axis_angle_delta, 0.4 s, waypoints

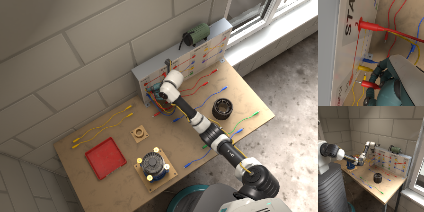R 627 -358 218, 75 49 -45, -28 -39 -88, 1, tips 17 34 106, 19 55 109, 7 45 63, -11 43 56, -22 42 51. Base. Camera 215 75 1418, 25 -30 -92, -84 -54 -5

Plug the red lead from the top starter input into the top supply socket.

position: 0.4 0.2 -0.3; rotation: 0.32 0.50 -0.81 1.8; gripper: 0.0; thumb: 0.1 0.6 -0.2; index: 0.1 -0.6 -0.3; middle: 0.0 0.0 0.0; ring: 0.0 0.0 0.0; little: 0.1 0.0 0.0
base: 0.0 0.0 0.0
